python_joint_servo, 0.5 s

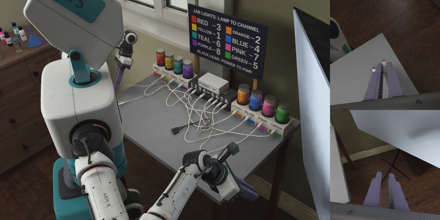R joints 103 88 -108 134 55 -60 -124, 471 -350 952, 65 0 -76, 0 -100 0, 17. L joints 75 102 -93 102 101 -100 5, 173 516 861, -47 -20 -86, -14 98 -16, 10. Torso joints 344. Base. Camera 120 -908 1801, 16 77 -62, 96 -27 -9
right.servo_j([1.798, 1.536, -1.878, 2.334, 0.957, -1.049, -2.169])
right.gripper.move(0.017)
left.servo_j([1.307, 1.772, -1.629, 1.773, 1.768, -1.743, 0.081])
left.gripper.move(0.010)
torso.move(0.344)
base.move(0.000, 0.000, 0.000)

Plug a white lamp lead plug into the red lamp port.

right.servo_j([1.798, 1.537, -1.877, 2.334, 0.959, -1.049, -2.170])
left.servo_j([1.445, 1.882, -1.520, 1.865, 1.623, -1.626, -0.833])
left.gripper.move(0.000)
